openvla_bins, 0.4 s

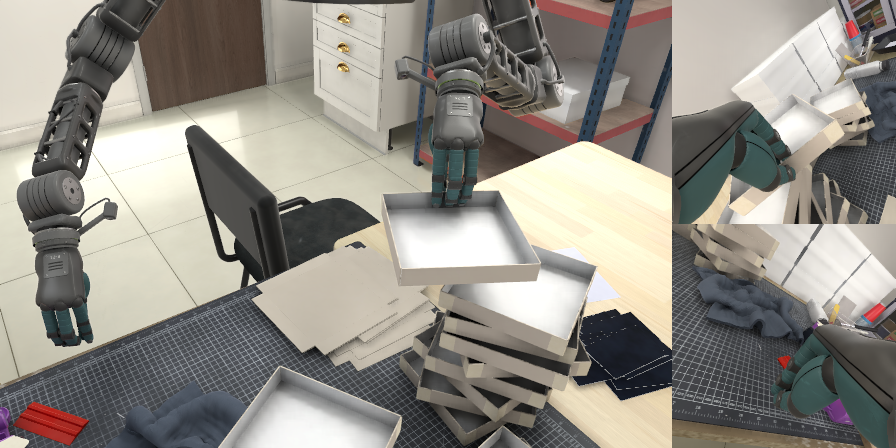R -391 173 884, 5 90 43, 27 40 -88, 0, tips 14 39 124, 21 48 125, 4 49 125, -12 51 122. L 144 -38 780, -4 94 32, 10 -32 94, 0, tips 15 -40 124, 21 -52 126, 4 -51 124, -13 -48 122. Base. Camera 714, 0 -81 -58

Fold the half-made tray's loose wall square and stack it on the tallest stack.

128 128 128 128 128 128 1 128 128 128 128 128 128 128 128 128 128 128 128 177 147 139 128 104 111 0 128 128 128 128 128 128 128 130 127 128 128 128 128 128 128
